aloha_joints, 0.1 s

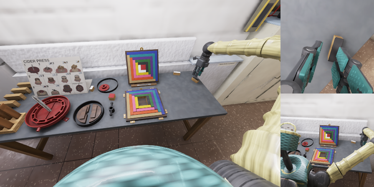R joints 125 54 30 76 -62 -68 -13, 805 -621 805, 0 -1 -100, 33 -94 1, 30. Torso joints 499. Base. Camera 129 -11 1347, 68 -9 -73, -13 -99 0
[2.175, 0.937, 0.528, 1.320, -1.080, -1.180, -0.235, 0.27, 0.499, 0.000, 0.000, 0.000]

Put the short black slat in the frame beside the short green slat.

[2.119, 0.939, 0.557, 1.258, -1.074, -1.176, -0.294, 0.27, 0.498, 0.000, 0.000, 0.000]
